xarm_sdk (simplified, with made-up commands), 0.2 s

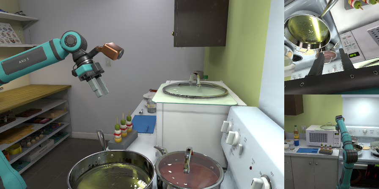R 446 -1 314, 48 -16 -86, 32 95 0, 40. Base. Camera 642 -783 491, -5 97 -23, 100 5 -2
arm.set_servo_cartesian([446.3, -1.2, 314.4, 179.8, 30.4, 161.5])
arm.set_gripper_position(308)
base.move(0.0, 0.0, 0.0)

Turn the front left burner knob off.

arm.set_servo_cartesian([446.3, -1.3, 314.6, 180.0, 29.4, 163.1])
base.move(0.1, 0.2, 0.0)
